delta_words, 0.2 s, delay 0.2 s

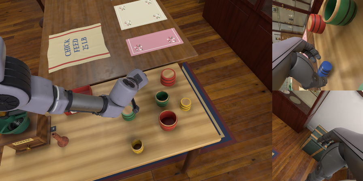R 408 448 196, 0 100 0, 94 0 34, 96, tips 15 -12 123, 26 105 124, 5 106 125, -16 106 122, -40 102 103. L -76 622 475, -39 79 47, -77 0 -63, 48, tips 15 -15 124, 23 -78 125, 5 -78 125, -11 -40 66, -27 -38 59. Base. Camera 664, -9 81 58, 99 11 0

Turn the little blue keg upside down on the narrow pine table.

R right 0 L left 6 down 18 away 9 tipaway 0 close 19t500488500i499510500m500510500r500500500l500500500
